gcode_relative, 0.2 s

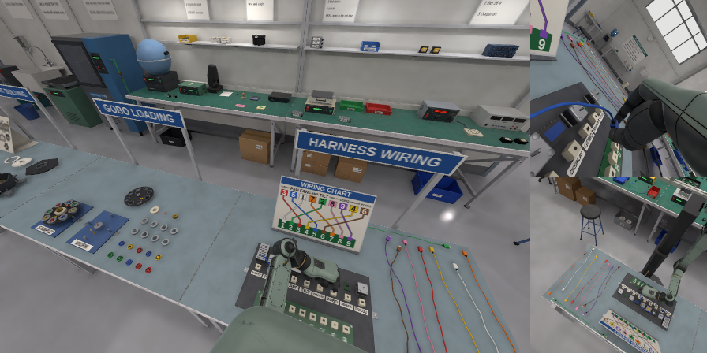R -87 -416 915, -42 20 -89, -90 -24 37, 2, tips 19 41 148, 22 71 150, 8 54 76, -13 52 68. Base. Head -68 42. Camera 61 -78 1740, 27 -69 -67, -93 -37 0

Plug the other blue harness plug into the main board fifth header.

G91 G1 X7.1 Y13.7 Z12.3 A-11.4 B-1.9 C2.4 S0.0
